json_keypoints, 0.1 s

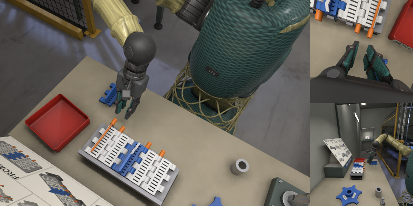R 588 -120 80, 32 5 -95, 16 -99 0, 24. Camera 837 136 762, -42 -25 -87, -63 77 8
{"arm": {"points": [548.8, -126.3, 192.9, 583.9, -98.3, 79.4, 591.2, -142.1, 79.6]}}

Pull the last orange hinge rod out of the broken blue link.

{"arm": {"points": [540.8, -91.8, 195.9, 575.4, -64.1, 82.2, 582.7, -107.9, 82.4]}}
